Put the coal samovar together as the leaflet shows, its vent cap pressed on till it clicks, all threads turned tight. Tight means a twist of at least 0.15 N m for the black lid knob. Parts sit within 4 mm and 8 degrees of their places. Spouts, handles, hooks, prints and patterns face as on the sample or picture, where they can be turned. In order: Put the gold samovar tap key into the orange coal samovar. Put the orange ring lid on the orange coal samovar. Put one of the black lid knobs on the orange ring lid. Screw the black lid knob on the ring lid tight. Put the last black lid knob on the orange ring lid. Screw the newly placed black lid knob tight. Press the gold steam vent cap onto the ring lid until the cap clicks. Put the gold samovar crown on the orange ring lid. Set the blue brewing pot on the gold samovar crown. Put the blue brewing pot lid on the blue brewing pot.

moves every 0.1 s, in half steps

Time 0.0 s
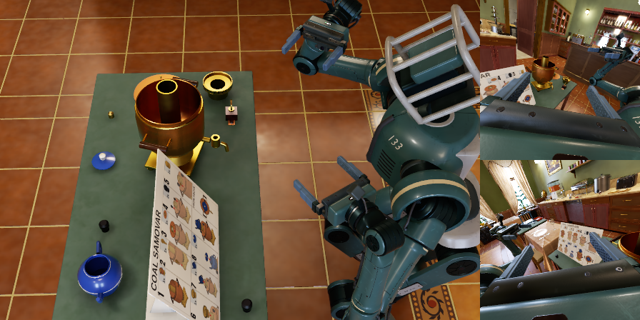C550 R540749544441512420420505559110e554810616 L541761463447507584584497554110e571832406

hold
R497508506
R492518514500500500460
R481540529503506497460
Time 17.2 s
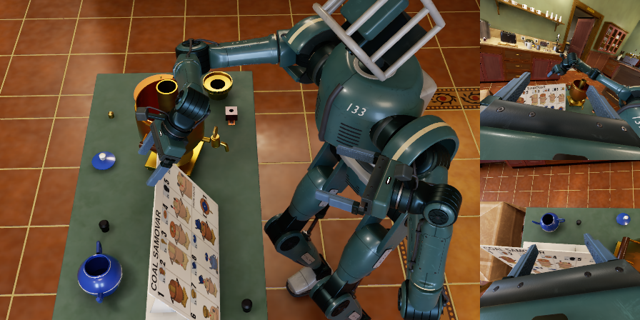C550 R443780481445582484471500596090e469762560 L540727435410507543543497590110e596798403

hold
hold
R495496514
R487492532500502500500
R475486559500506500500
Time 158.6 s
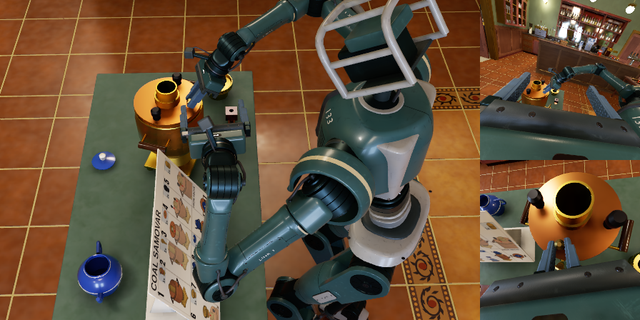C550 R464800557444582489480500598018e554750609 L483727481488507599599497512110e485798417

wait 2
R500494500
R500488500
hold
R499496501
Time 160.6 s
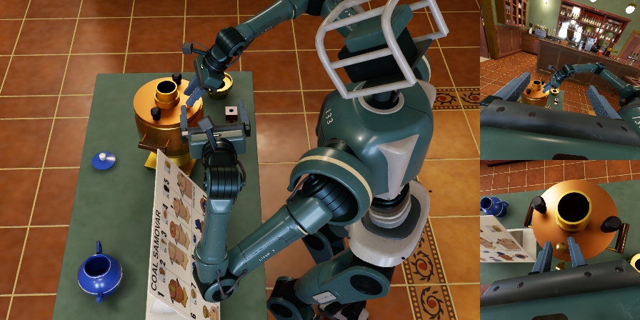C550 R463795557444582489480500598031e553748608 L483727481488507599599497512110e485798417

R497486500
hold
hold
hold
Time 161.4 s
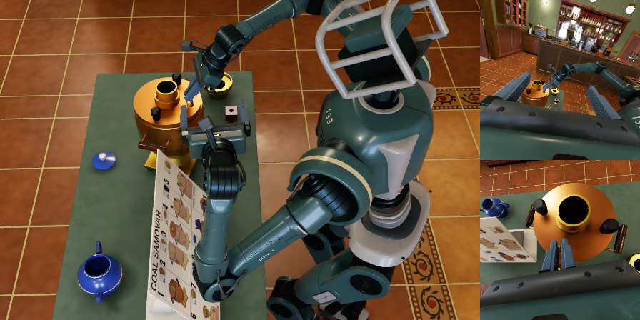C550 R463794557444582489480500598003e553747608 L483727481488507599599497512110e485798417

hold
hold
R500504500
R500508500
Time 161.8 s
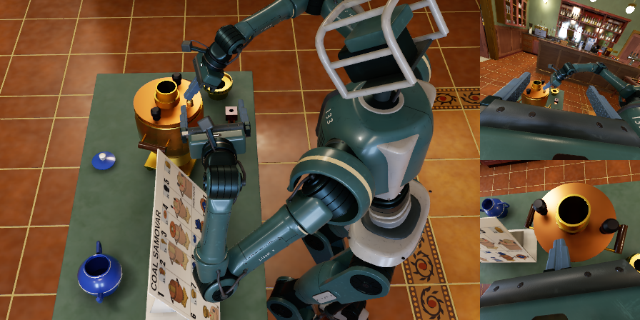C550 R463794557444582489480500598000e553747608 L483727481488507599599497512110e485798417

R500510500
R499510499
R499510499
R500514500
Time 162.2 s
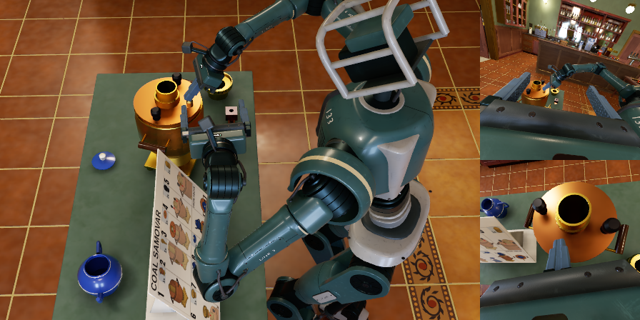C550 R463795557444582489480500598000e553748608 L484727480488507599599497512110e486798417

R500518500
R499522499
R497526500
R497528500
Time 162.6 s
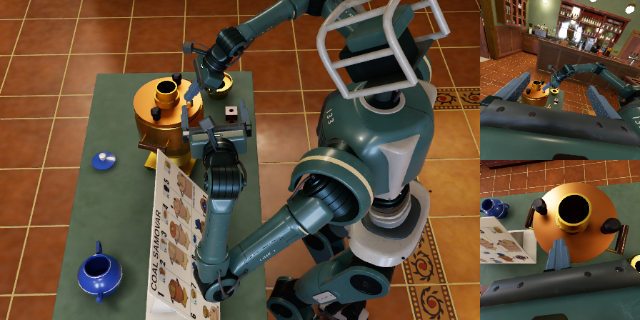C550 R463795557443581489480500598000e553748608 L484727480488507599599497512110e486798417

R497530500
hold
hold
R500522500
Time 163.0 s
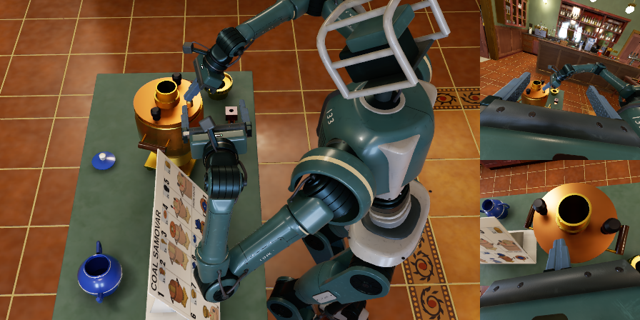C550 R462795557443581489480500598000e553749608 L484727480488507599599497512110e486798417

R500512500
R500502500
R500494500500500497531
R500492500
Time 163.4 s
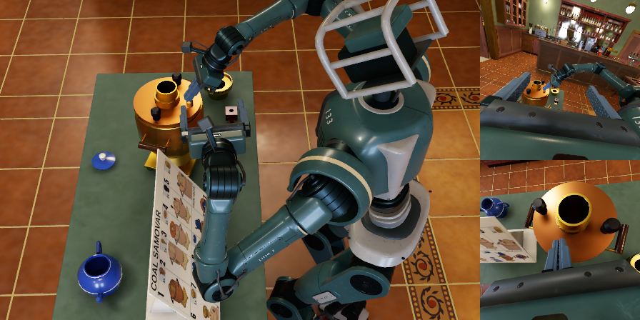C550 R463795557444582489480500598005e553748608 L483727481488507599599497512110e485798417

hold
hold
hold
hold
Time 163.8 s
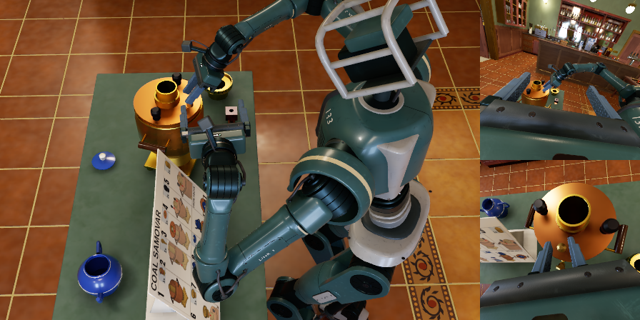C550 R463794557444582489480500598031e553748608 L483727480488507599599497512110e485798417

hold
R501508501
R504518501
R504524501e503504503
R506524500
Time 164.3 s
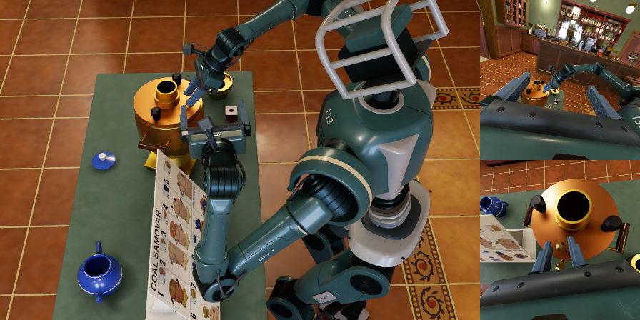C550 R463797557444582489480500598031e553749609 L483727481488507599599497512110e485798417

R503518500
R501514501
hold
hold
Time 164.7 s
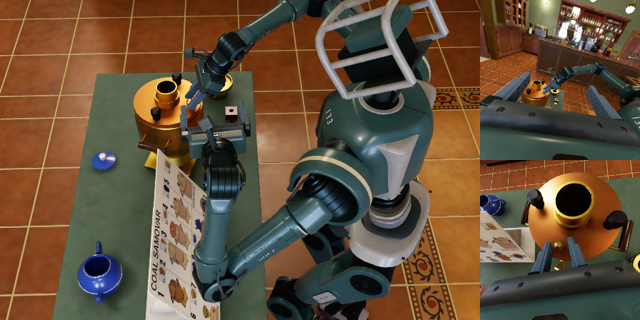C550 R464800557444582489480500598031e553750609 L483727481488507599599497512110e485798417

hold
R501500499500500500469
hold
hold
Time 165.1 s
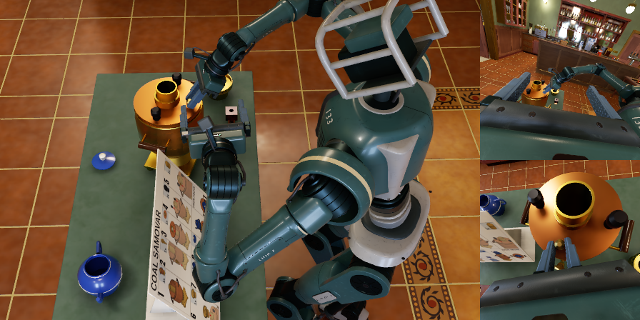C550 R464800557444582489480500598018e553750609 L483727481488507599599497512110e485798417

hold
hold
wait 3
R500494500
R500488500
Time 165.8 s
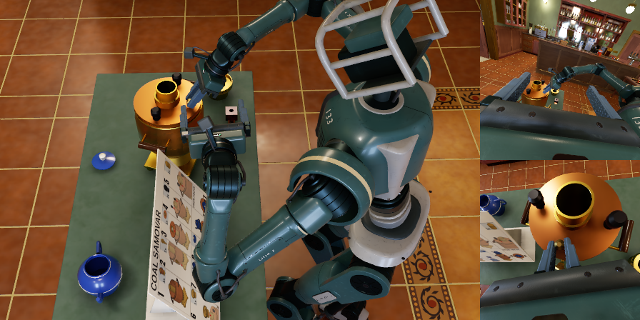C550 R464799557444582489480500598018e553749609 L483727481488507599599497512110e485798417

R500488500
hold
hold
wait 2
R499490501
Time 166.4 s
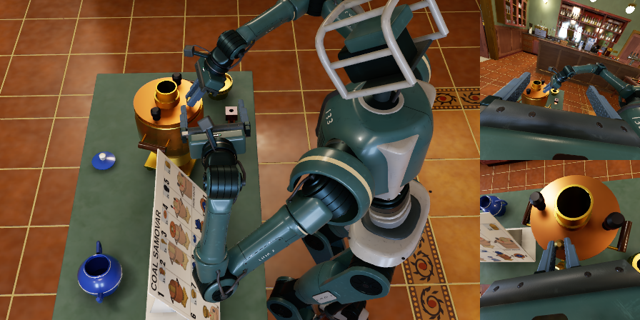C550 R464798557444582489480500598018e554749609 L483727481488507599599497512110e485798417

R499480501
R500478500
R500484500
R500492500
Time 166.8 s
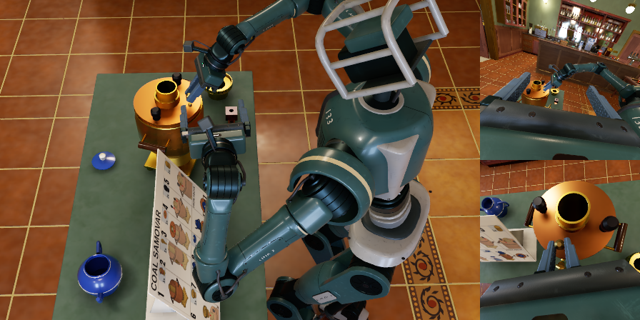C550 R464794557444582489480500598018e554747609 L483727480488507599599497512110e485798417

hold
hold
R500510500
R500520500
R500524500
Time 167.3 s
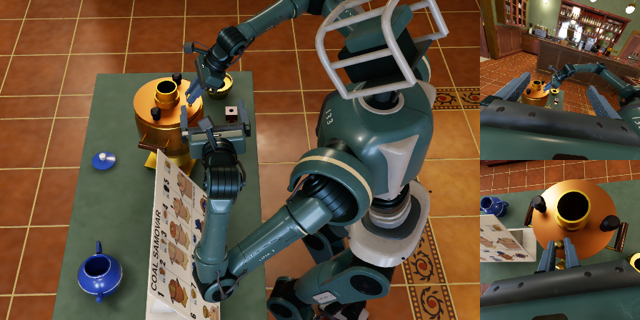C550 R464796557444582489480500598018e554748609 L483727480488507599599497512110e485798417

R500520500
R501518501
R501514501
R500510500
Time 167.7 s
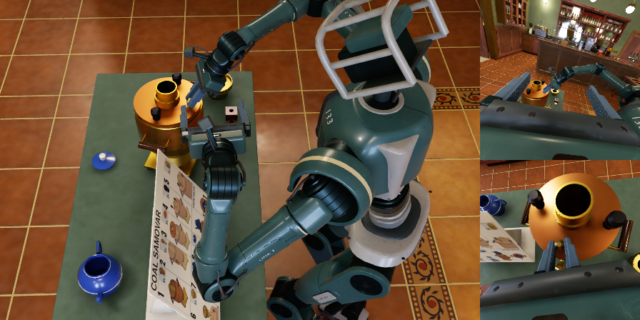C550 R464800557444582489480500598018e554750609 L483727480488507599599497512110e485798417

hold
hold
R500506500
R500510500
R500514500
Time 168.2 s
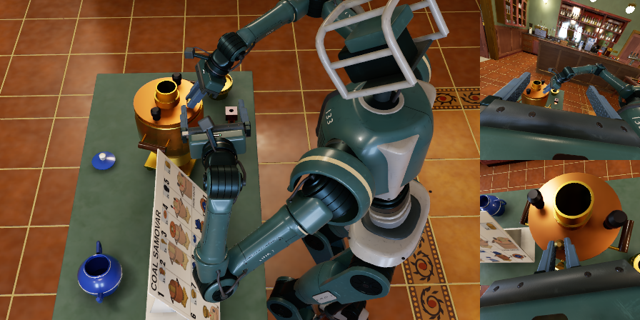C550 R464800557444582489480500598018e554750609 L484727480488507599599497512110e485798417

R499516499
R499520499
R499524499
R497528500
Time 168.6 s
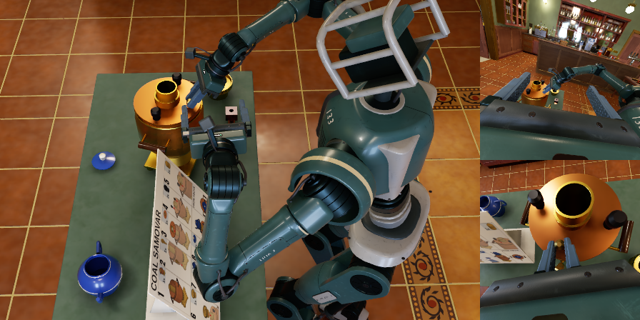C550 R464800557443581489480499598018e554751609 L484727480488507599599497512110e485798417

R497530500
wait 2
R499524501
R500516500
R500510500
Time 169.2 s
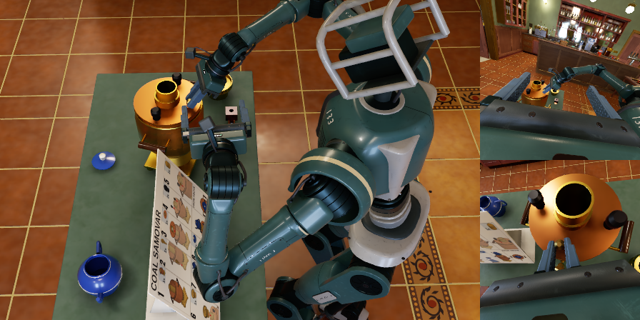C550 R464800557443581488480500598018e554751609 L484727480488507599599497512110e485798417

R500504500
R501504501500498497500
R502504504500496500500
R503504506500494500500
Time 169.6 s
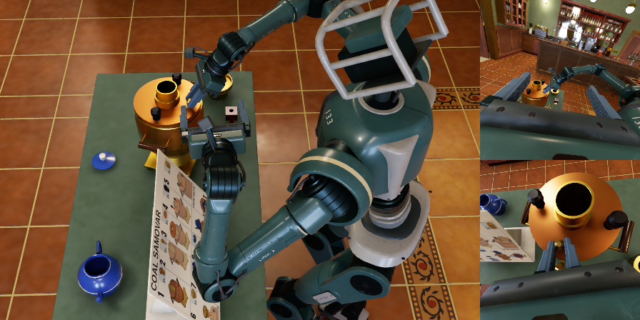C550 R464800557444582488479500598018e554751609 L483727480488507599599497512110e485798417

R503504506501494499500
hold
R502504504501498499500
hold
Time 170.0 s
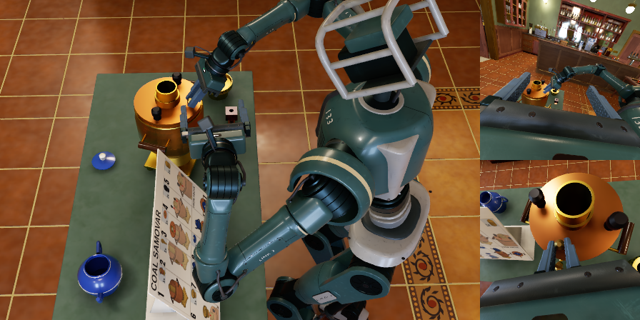C550 R464800558444582486475500597018e555751610 L483727480488507599599497512110e485798417

hold
hold
R501502501499498499500
R502502504
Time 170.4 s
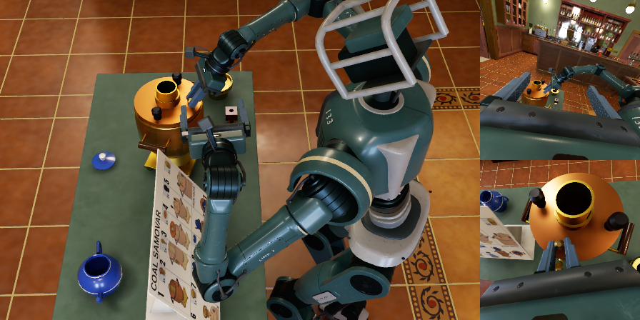C550 R464800558445582485474500597018e555751610 L483727480488507599599497512110e485798417

R503502506500496500500
hold
R503502503501498499500
hold
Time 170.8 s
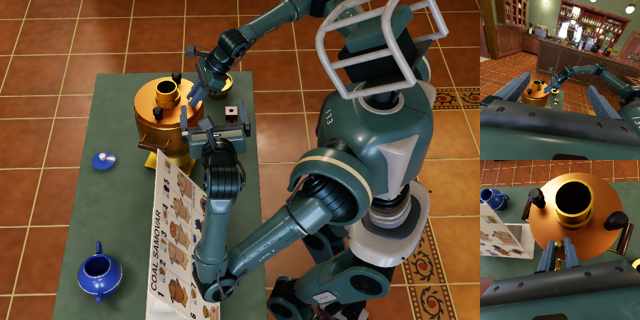C550 R465800558445582484473500596018e556751611 L483727480488507599599497512110e485798417

R500502500
R500502500500500500500
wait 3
R500502500500500500509
hold
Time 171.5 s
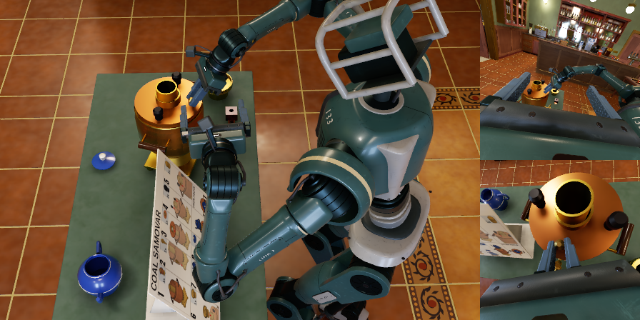C550 R465800558445582484473500596018e556751611 L483727480488507599599497512110e485798417

R500500500500500500509
R499500499501500499509e497494497
R499498499501500499509e496492496
R500496500500500500500e497494497
